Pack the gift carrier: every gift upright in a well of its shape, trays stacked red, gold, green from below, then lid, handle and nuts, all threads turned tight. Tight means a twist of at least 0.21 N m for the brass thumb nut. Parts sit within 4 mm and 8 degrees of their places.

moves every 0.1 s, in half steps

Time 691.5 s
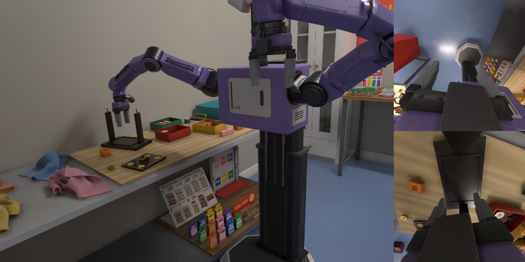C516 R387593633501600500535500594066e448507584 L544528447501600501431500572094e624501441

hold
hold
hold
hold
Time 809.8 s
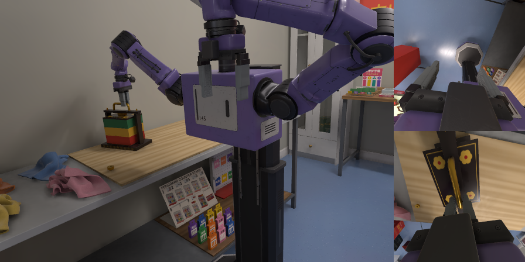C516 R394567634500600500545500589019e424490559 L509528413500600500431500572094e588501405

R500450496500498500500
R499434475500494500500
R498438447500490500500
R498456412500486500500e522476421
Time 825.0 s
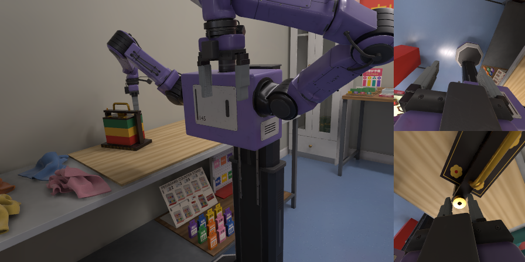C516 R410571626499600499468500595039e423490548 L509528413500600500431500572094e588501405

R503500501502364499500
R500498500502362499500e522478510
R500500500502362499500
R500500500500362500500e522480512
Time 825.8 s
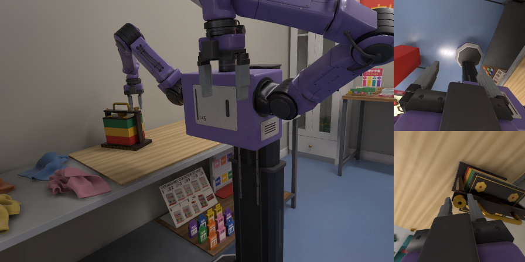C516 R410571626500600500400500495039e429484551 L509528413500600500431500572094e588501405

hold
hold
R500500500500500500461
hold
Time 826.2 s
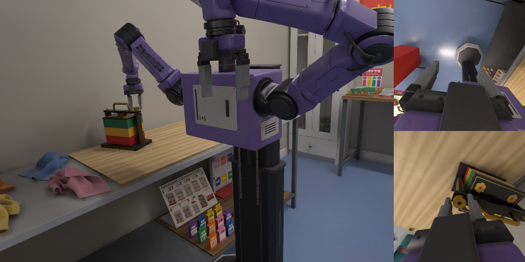C516 R410571626500600500400500494037e430484551 L509528413500600500431500572094e588501405

hold
hold
R500500500500524500500
R500500500500566500500e485514491
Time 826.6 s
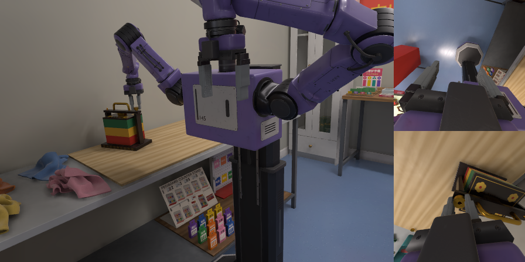C516 R410571626500600500400500500027e429484551 L509528413500600500431500572094e588501405

R500500500500606500500
R500500500500630500500e472526485
R500500500500638500500
R500500500500640500500e473524486
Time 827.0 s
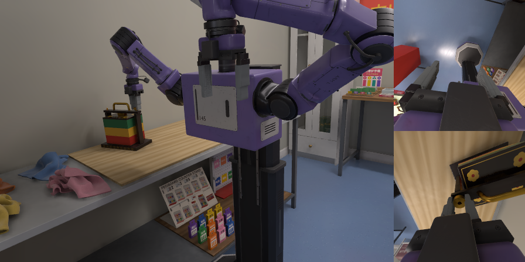C516 R410571626500600500425500566027e426487549 L509527413500600500431500572094e588501405

R500500500500640500500
R500500500500638500500e478522488
R500500500500638500500
R500500500500638500500e482522490
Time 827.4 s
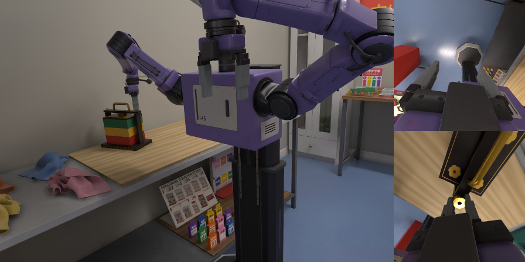C516 R410571626500600500494500600027e422491547 L509528413500600500431500572094e588501405

R500500500500640500500
R500500500500640500500e483520492
R500500500500640500500
R500500500500640500500e486518492
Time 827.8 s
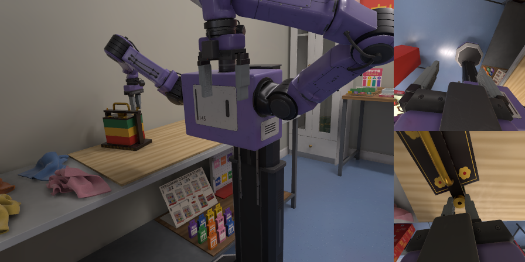C516 R410571626500600500567500574027e420494546 L509527413500600500431500572094e588501405

R500500500500640500500
R500500500500640500500e488516496
R500500500500638500500
R500500500500638500500e490512495
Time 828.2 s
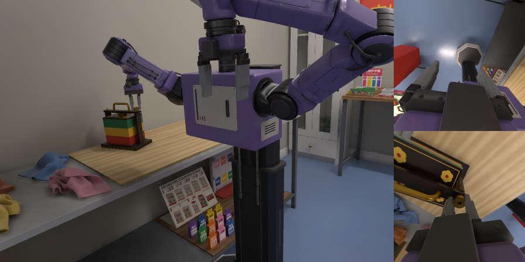C516 R410571626500600500600500504027e418496545 L509527413500600500431500572094e588501405

R500500500500640500500
R500500500500640500500e491512496
R500498500500640500500
R500498500500640500500e492512495
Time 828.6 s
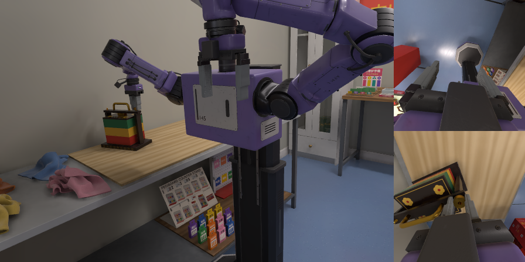C516 R410571626500600500573500432027e417498545 L509528413500600500431500572094e588501405

R500498500500640500500
R500498500500640500500e493510497
R500498500500638500500
R500498500500638500500e493508497
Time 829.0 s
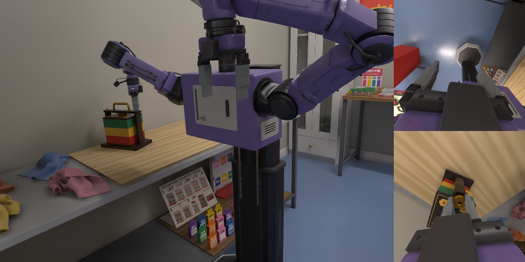C516 R410571626500600500502500400027e416499544 L509527413500600500431500572094e588501405

R500498500500638500500
R500498500500640500500e494508499
R500498500500616500500
R500498500500574500500
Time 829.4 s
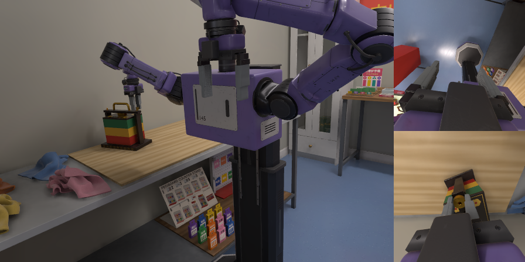C516 R410571626500600500435500424027e415500544 L509528413500600500431500572094e588501405

hold
hold
hold
hold
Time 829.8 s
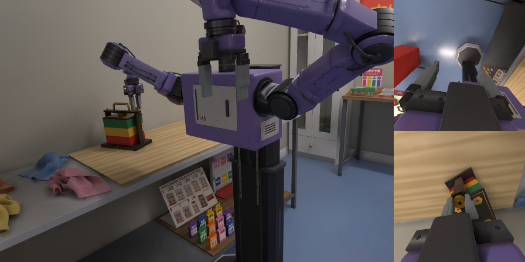C516 R410571626500600500429500430027e415500544 L509528413500600500431500572094e588501405

R500498500500500500512
hold
hold
hold
R500500500500494500500
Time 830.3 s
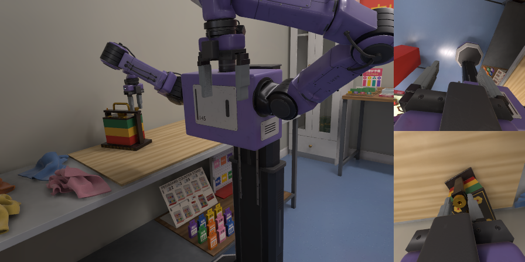C516 R410571626500600500429500430039e415500544 L509528413500600500431500572094e588501405

R500500500500458500500e500500500
R500500500500414500500
R500500500500380500500e503498501
R500500500500366500500
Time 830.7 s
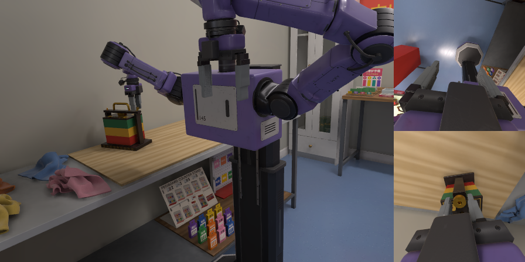C516 R410571626500600500468500405039e415500544 L509528413500600500431500572094e588501405

R500500500500364500500e503496501
R500500500500364500500
R500500500500362500500e503494501
R500500500500362500500
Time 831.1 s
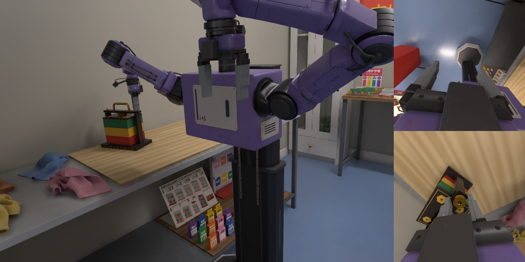C516 R410571626500600500544500410039e416499544 L509528413500600500431500572094e588501405

R500500500500362500500e504494502
R500500500500362500500
R500500500500362500500e504494502
R500500500500362500500
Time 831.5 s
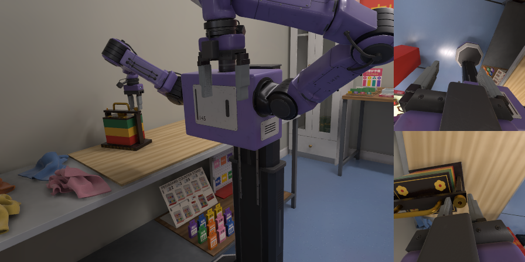C516 R410571626500600500595500468039e417497545 L509528413500600500431500572094e588501405

R500498500500362500500e507492503
R500498500500362500500
R500500500500362500500e507492503
R502500499500364500500
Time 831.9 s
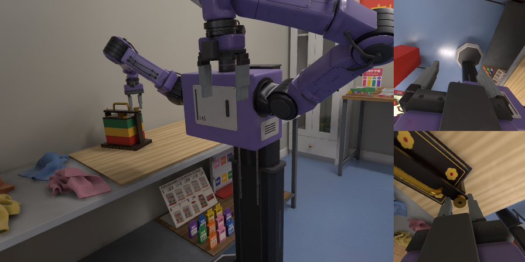C516 R410571626499600500590500544039e418495545 L509528413500600500431500572094e588501405

R500500500500364500500
R500500500500362500500e510486505
R500500500502362499500
R500500500502362499500e509488504
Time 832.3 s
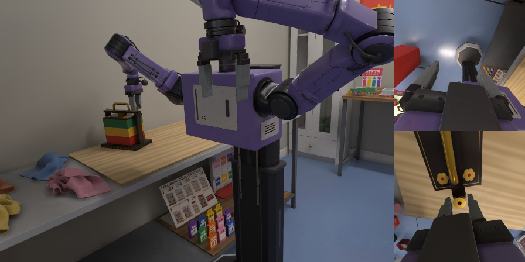C516 R410571626500600500532500595039e420493546 L509528413500600500431500572094e588501405

R500500500502362499500
R500500500500362500500e514484508
R500500500500362500500
R502500499500362500500e517484508
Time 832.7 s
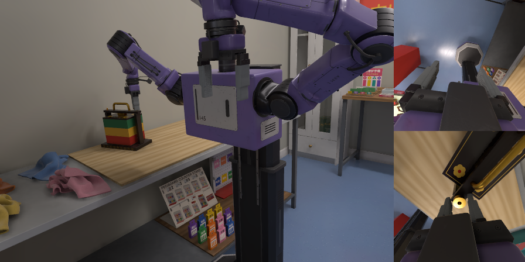C516 R410571626500600500456500590039e423490548 L509528413500600500431500572094e588501405

R500498500500364500500
R500498500500364500500e520480509
R500498500500362500500
R500500500500370500500e522480510
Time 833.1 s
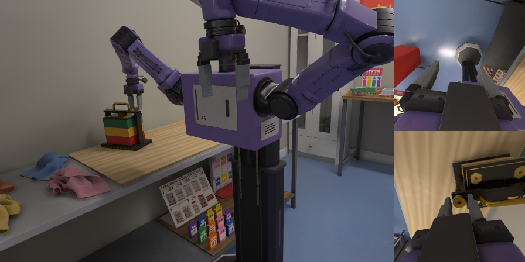C516 R410571626500600499405500532039e426487549 L509528413500600500431500572094e588501405

R500502500501406502500
R500502500501448502500
hold
hold
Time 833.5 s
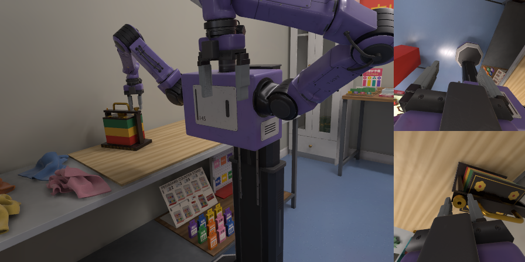C516 R410571626499600500400499501039e428485551 L509528413500600500431500572094e588501405

hold
R500500500502500499461
hold
hold
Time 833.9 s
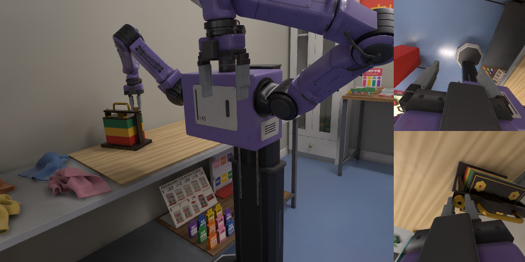C516 R410571626500600500400500501027e428485550 L509528413500600500431500572094e588501405

R500500500
R500500500500508500500
R500500500500544500500
R500500500500586500500e480516491
R500500500500620500500
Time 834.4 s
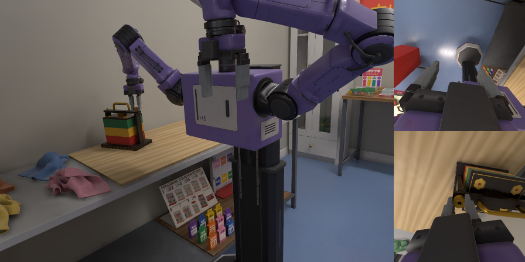C516 R410571626500600500402500520027e427486550 L509528413500600500431500572094e588501405

R500500500500634500500e473526486
R500500500500636500500
R500500500500638500500e477524489
R500500500500638500500
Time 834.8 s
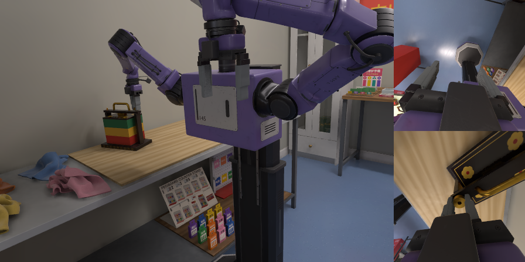C516 R410572626500600500443500582027e423490548 L509528413500600500431500572094e588501405

R500500500498638501500e479522492
R500500500498636501500
R500500500500638500500
R500500500500638500500e487516494
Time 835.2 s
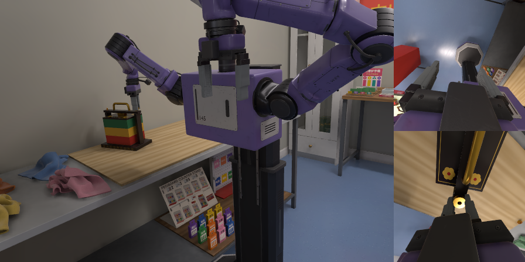C516 R410572626500600500518500598027e421493546 L509528413500600500431500572094e588501405

R500500500500638500500
R500500500498638501500e485518495
R500500500500638500500
R500500500500638500500
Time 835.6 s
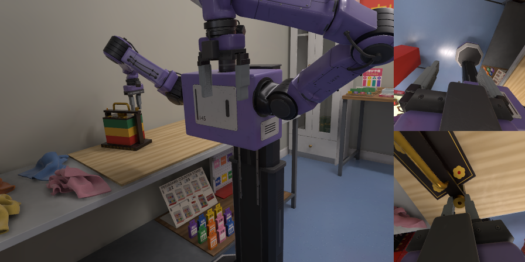C516 R410572626500600500582500557027e418495545 L509528413500600500431500572094e588501405

R500500500500636500500e492512498
R500500500500638500500
R500500500500638500500e491514496
R500498500500638500500
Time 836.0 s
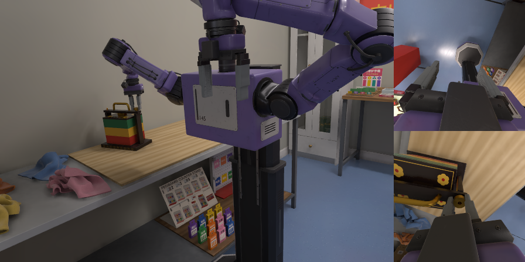C516 R410572626500600500598500482027e417497545 L509528413500600500431500572094e588501405

R500498500501638502500e491512496
R500498500501638502500
R500498500500638500500e493510497
R500498500500638500500
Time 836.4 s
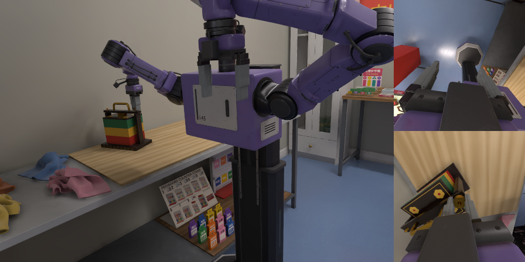C516 R410572626500600500557500418027e416499545 L509528413500600500431500572094e588501405

R500498500500638500500e493510497
R500498500500638500500
R500498500500636500500e493508497
R500498500500638500500
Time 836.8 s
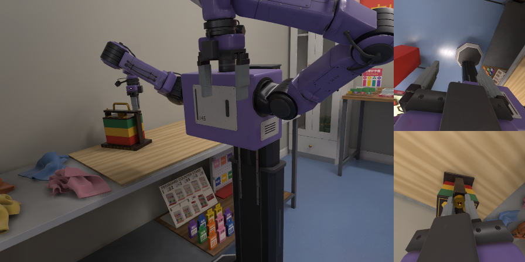C516 R410572626500600500482500402027e415500544 L509528413500600500431500572094e588501405

R500498500500630500500e496508498
R500498500500594500500
R500498500500552500500
hold
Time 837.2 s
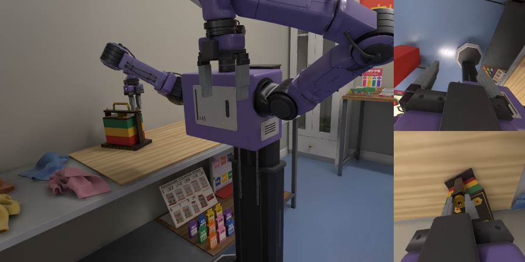C516 R410572626500600500430500428027e415501544 L509528413500600500431500572094e588501405

hold
hold
hold
R500498500500500500512
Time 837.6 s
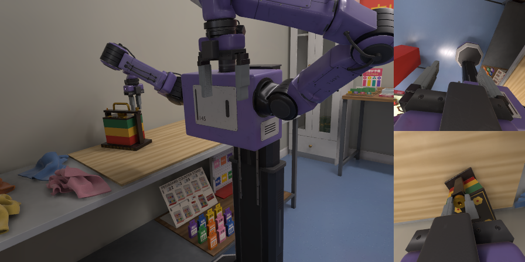C516 R410572626500600500429500430030e415501544 L509528413500600500431500572094e588501405

hold
hold
hold
R500500500500476500500
R500500500500434500500e502498499
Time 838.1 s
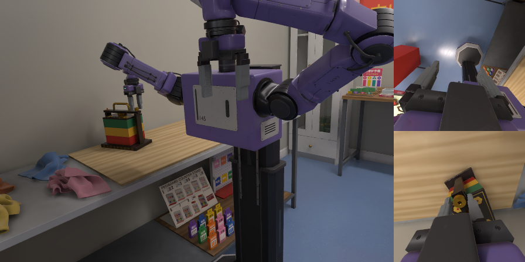C516 R410571626500600500433500426039e415501544 L509528413500600500431500572094e588501405

R500500500500394500500
R500500500500372500500e502496499
R500500500500366500500
R500500500500364500500e502496499
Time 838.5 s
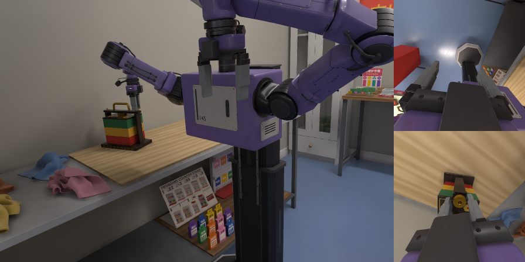C516 R410572626500600500497500400039e415500544 L509528413500600500431500572094e588501405

R500500500500362500500
R502500499500362500500e503494501
R502500499500362500500
R502500499500362500500e504494502
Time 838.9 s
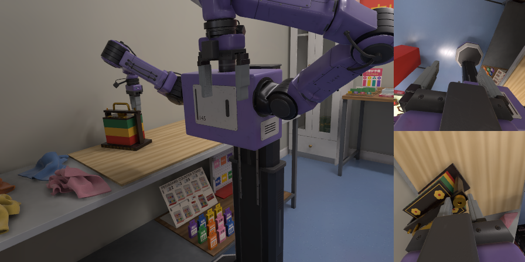C516 R410572626500600500568500427039e416499544 L509528413500600500431500572094e588501405

R500500500500362500500
R498500501500362500500e506494501
R498498501500362500500
R500498500500362500500e507492503
